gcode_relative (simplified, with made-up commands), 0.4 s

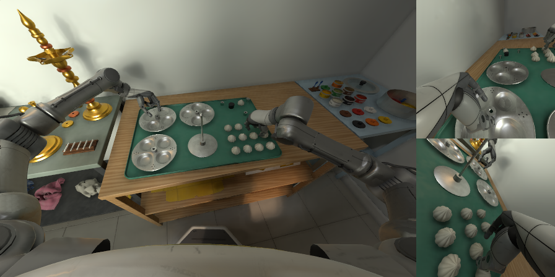R 569 -205 57, 19 -17 -97, 67 74 0, 27, tips 14 21 134, 17 81 135, 7 47 81, -11 43 72. L 695 294 61, -25 -32 -91, -79 62 0, 22, tips 14 -24 135, 17 -78 136, 7 -47 80, -11 -43 72. Camera 132 2 535, 63 1 -78, 2 -100 0

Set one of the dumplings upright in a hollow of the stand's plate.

T1 G91 G1 X0.0 Y0.0 Z0.0 A0.0 B0.0 C0.0 S27.0
T2 G91 G1 X0.8 Y1.9 Z-3.3 A0.0 B0.2 C0.4 S22.3
